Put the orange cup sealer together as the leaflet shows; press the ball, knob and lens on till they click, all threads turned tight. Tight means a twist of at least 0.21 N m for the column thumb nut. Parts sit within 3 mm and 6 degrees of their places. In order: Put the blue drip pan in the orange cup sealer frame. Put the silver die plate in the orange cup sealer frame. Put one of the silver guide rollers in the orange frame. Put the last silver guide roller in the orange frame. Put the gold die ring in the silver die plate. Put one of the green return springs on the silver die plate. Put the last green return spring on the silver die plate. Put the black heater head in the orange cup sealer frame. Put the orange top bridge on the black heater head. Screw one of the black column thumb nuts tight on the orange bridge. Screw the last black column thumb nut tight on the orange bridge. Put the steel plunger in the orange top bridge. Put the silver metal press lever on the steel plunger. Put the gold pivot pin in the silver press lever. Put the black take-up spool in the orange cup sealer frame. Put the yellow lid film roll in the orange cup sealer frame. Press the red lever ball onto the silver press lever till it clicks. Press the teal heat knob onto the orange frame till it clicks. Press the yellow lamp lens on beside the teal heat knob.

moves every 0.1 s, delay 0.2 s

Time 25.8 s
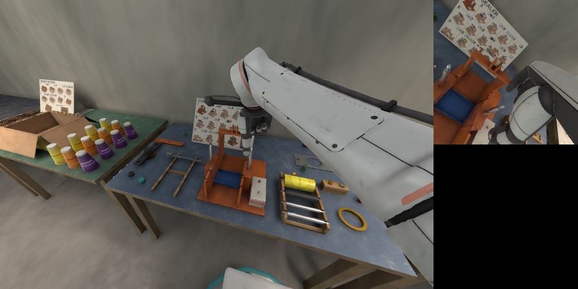C538 R533583360510599496527501596066t521507677i521626678m509562605r486557594l469555585e550538232 E515537

R553511508501501501500
R553515508501500501500
R551518509
R551520510501501500500
R550522511502501501500
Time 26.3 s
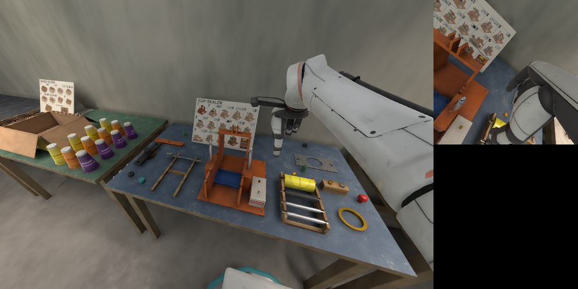C538 R562588365507600497526502596066t521507677i521626678m509562605r486557594l469555585e546538231 E515537

R549524512
R548524513501501500500
R548525514501501500500
R547525516501500501500
R546525517
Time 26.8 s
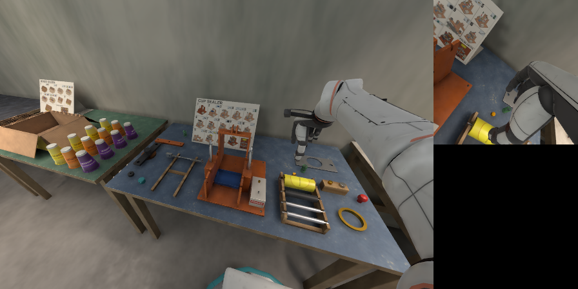C538 R591601372504600497527501596066t521507677i521626678m509562605r486557594l469555585e546537245 E515537

R546525518501501500500
R544525520502501500500
R543525521
R543524523501500500500
R543524525501500501500
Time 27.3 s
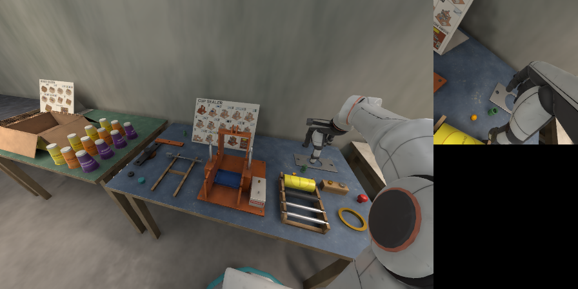C538 R614613382502600498527501596066t521507677i521626678m509562605r486557594l469555585e555538259 E515537

R541524527
R539523529502501500500
R534523528
R526525524
R517526517502500499500
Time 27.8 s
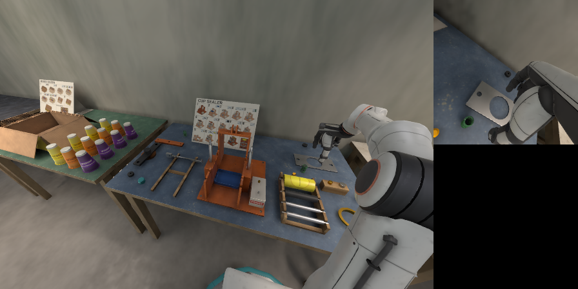C538 R636626396499600498527502596066t521507677i521626678m509562605r486557594l469555585e571547279 E515537

R506524508
R499516502
R497507500
hold
hold
